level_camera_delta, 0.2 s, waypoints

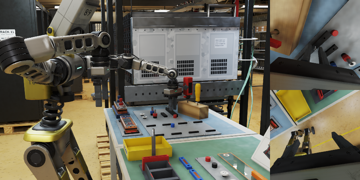R -121 194 919, 0 100 0, -6 0 -100, 110. L 220 386 1540, 0 100 0, -76 0 -65, 24. Base. Camera 424, 0 17 98, 100 2 0

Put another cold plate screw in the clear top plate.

L500500500500500500476
